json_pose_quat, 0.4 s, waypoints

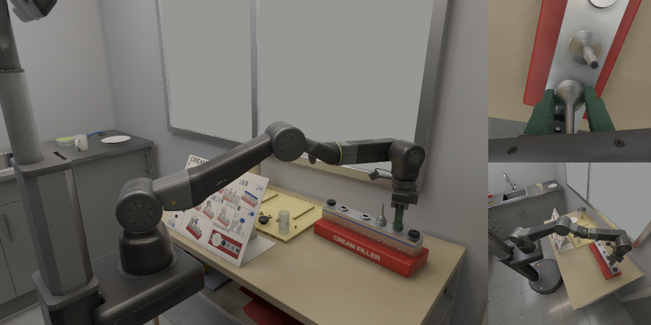R 695 -442 137, 0 0 -100, 95 31 0, 32. Base. Camera -298 -807 665, 65 70 -32, 73 -69 -2
{"arm": {"position": [0.695, -0.442, 0.137], "rotation": [0.001, 0.589, 0.808, -0.002], "gripper": 0.032}, "base": [0.000, 0.000, 0.000]}

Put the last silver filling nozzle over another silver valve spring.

{"arm": {"position": [0.695, -0.443, 0.135], "rotation": [0.001, 0.588, 0.809, -0.001], "gripper": 0.022}}
